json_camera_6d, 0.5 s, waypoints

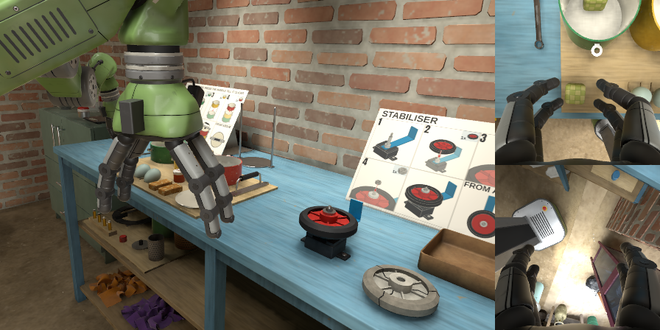R -100 51 417, -2 94 33, 94 14 -33, 126, tips 18 -74 147, 18 74 147, -18 74 147, -18 -74 147. L -431 -89 1223, 14 87 47, 71 24 -66, 55, tips 18 36 146, 18 -35 147, -18 -31 148, -18 35 147. Base. Camera 396, 4 -95 -29
{"right": {"position": [-0.100, 0.051, 0.417], "rotation": [0.353, -0.306, 0.884, 0.935, 0.137, -0.326], "gripper": 0.126, "thumb": [0.018, -0.074, 0.147], "index": [0.018, 0.074, 0.147], "middle": [-0.018, 0.074, 0.147], "ring": [-0.018, -0.074, 0.147]}, "left": {"position": [-0.431, -0.089, 1.223], "rotation": [0.686, -0.424, 0.591, 0.714, 0.240, -0.657], "gripper": 0.055, "thumb": [0.018, 0.036, 0.146], "index": [0.018, -0.035, 0.147], "middle": [-0.018, -0.031, 0.148], "ring": [-0.018, 0.035, 0.147]}, "base": [0.000, 0.000, 0.000]}

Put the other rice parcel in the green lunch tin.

{"right": {"position": [-0.100, 0.051, 0.417], "rotation": [0.354, -0.307, 0.884, 0.935, 0.138, -0.326], "gripper": 0.126, "thumb": [0.018, -0.074, 0.147], "index": [0.018, 0.074, 0.147], "middle": [-0.018, 0.074, 0.147], "ring": [-0.018, -0.074, 0.147]}, "left": {"position": [-0.438, -0.033, 1.242], "rotation": [0.702, -0.414, 0.580, 0.698, 0.239, -0.675], "gripper": 0.060, "thumb": [0.018, 0.039, 0.147], "index": [0.018, -0.038, 0.147], "middle": [-0.018, -0.039, 0.147], "ring": [-0.018, 0.038, 0.147]}, "base": [0.000, 0.000, 0.000]}
